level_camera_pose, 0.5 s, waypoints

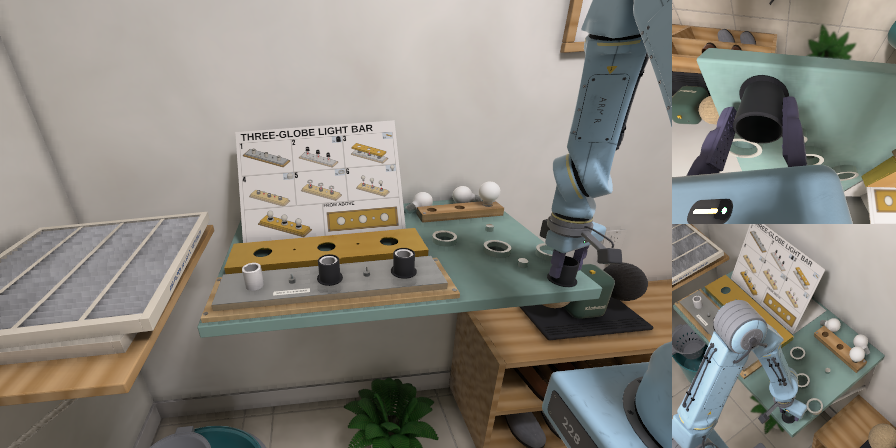R 408 403 576, 0 100 0, -93 0 -37, 47. Camera 432, -3 43 90, 100 6 0
R602601394500600500407500463047

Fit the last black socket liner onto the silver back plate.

R602601394500600500407500463002
